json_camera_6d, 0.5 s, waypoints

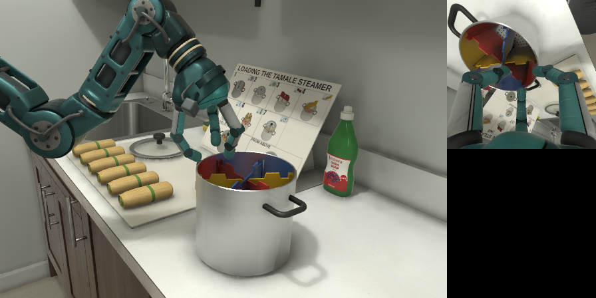R -18 -3 696, 16 85 49, -80 -18 58, 46, tips 0 -32 152, 27 16 152, -26 15 152. Camera 449, 2 -94 -35
{"arm": {"position": [-0.018, -0.003, 0.696], "rotation": [-0.581, 0.487, -0.653, -0.798, -0.180, 0.576], "gripper": 0.046, "thumb": [0.000, -0.032, 0.152], "index": [0.027, 0.016, 0.152], "middle": [-0.026, 0.015, 0.152]}}

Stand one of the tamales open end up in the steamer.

{"arm": {"position": [-0.142, 0.011, 0.801], "rotation": [-0.728, 0.680, -0.084, -0.492, -0.434, 0.754], "gripper": 0.048, "thumb": [0.000, -0.032, 0.152], "index": [0.029, 0.016, 0.152], "middle": [-0.027, 0.016, 0.152]}}
